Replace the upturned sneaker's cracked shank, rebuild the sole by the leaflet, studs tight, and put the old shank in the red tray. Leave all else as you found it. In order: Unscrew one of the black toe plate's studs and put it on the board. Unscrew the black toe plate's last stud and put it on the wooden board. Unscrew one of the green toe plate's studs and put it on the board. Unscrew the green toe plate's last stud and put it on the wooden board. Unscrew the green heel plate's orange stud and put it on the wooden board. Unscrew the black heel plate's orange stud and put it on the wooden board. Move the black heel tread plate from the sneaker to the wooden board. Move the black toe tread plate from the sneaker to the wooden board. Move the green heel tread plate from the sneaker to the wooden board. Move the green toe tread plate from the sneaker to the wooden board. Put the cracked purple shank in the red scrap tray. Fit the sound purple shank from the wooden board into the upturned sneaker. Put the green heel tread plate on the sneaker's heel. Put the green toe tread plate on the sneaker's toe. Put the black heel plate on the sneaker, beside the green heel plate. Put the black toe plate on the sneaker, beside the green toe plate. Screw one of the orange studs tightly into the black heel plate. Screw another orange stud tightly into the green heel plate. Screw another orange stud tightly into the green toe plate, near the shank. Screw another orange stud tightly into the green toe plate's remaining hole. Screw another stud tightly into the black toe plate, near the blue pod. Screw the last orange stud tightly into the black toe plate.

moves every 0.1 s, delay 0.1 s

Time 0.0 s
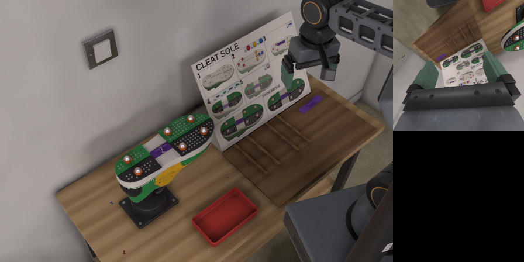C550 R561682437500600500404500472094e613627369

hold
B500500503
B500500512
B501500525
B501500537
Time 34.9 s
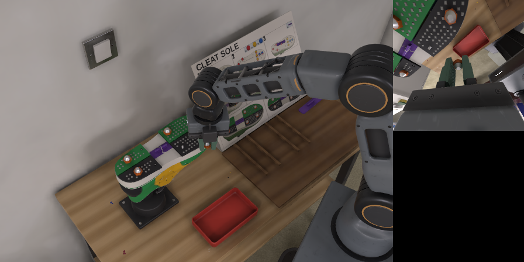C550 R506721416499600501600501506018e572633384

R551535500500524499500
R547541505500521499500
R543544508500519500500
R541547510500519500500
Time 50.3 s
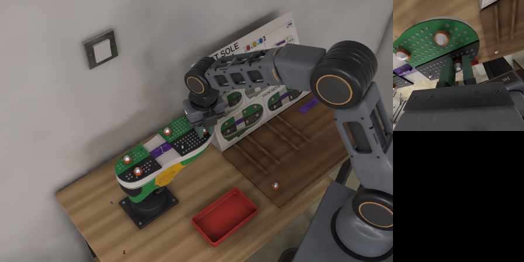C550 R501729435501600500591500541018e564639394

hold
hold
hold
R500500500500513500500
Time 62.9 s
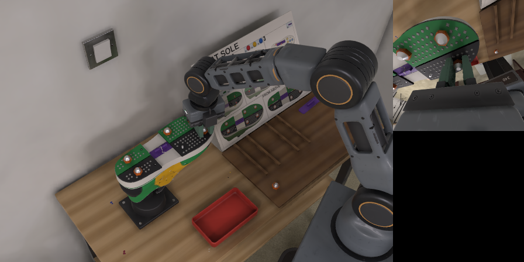C550 R501728435501600500591499541018e564639394

hold
hold
R500500501500513501500
R500500501500536500500
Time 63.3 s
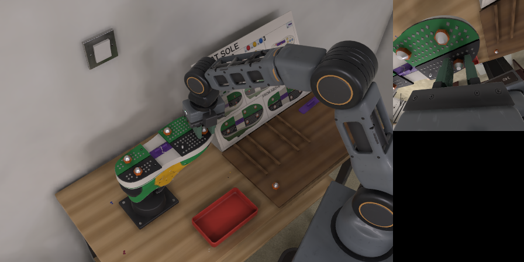C550 R501728435501600500592499539027e564639394

R500499500500552500500
R500500500500557500500
R500500500500557500500
R500500500500557500500
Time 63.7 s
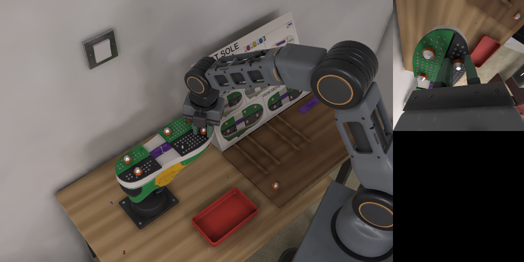C550 R501728435500600500593500463027e564638394

R500500500500556500500
R500500500500556500500
R500500500499557500500
R500500500499557501500
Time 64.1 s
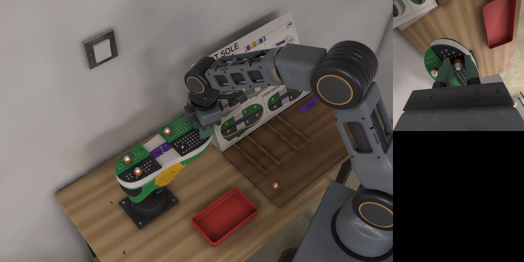C550 R501728435500600500532500405027e564639394

R500500500500557500500
R500500500500557500500
R500500500500556500500
R500500500500556500500
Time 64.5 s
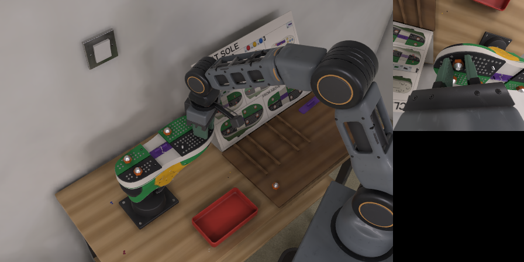C550 R501728435500600500447500415027e564638394

R500500500500556500500
R500500500499556500500
R500500500499557500500
R500500500500557500500
